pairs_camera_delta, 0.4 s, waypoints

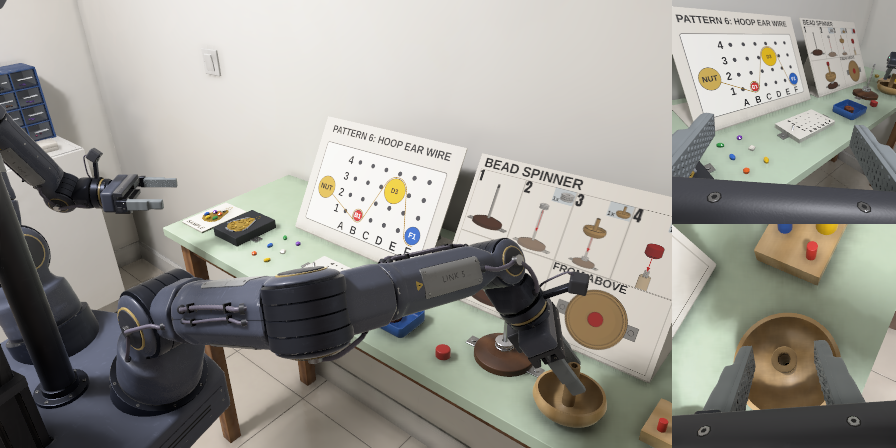R 360 226 858, 61 76 23, -25 46 -85, 48. L -379 -68 1253, 100 0 1, 1 44 -90, 110. Camera 696, -7 -88 -46

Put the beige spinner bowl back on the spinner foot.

R: position x=+11 y=+14 z=+4 rotation rx=+0.0 ry=+0.1 rz=-0.1 | L: position x=+0 y=+0 z=+0 rotation rx=+0.0 ry=+0.0 rz=-0.1
